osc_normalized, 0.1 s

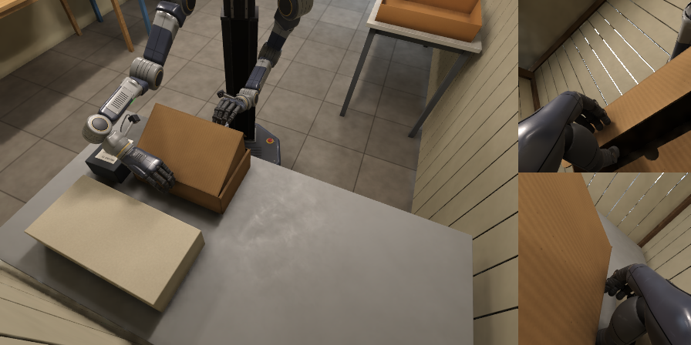R 670 -221 873, 11 24 -97, 40 88 26, 58, tips 14 10 125, 19 82 125, 4 84 125, -12 84 121, -27 87 110. L 473 -56 933, 88 -37 -29, -27 10 -96, 33, tips 15 -22 125, 21 -71 125, 4 -70 125, -12 -71 121, -27 -74 110. Base. Camera 1189 62 1642, -59 3 -81, 0 100 4

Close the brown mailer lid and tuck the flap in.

[0.000, 0.000, 0.000, 0.000, 0.000, 0.000, -0.23, 0.000, 0.000, 0.000, 0.000, 0.000, 0.000, 0.000, 0.000, 0.000, 0.000, 0.000, 0.000, 0.000, 0.000, 0.000, 0.002, -0.001, -0.002, 0.017, 0.037, 0.001, 0.31, 0.000, 0.000, 0.000, 0.000, 0.000, 0.000, 0.000, -0.007, 0.001, 0.000, 0.000, 0.000, 0.000, 0.000, 0.000, 0.000, 0.000, 0.000]
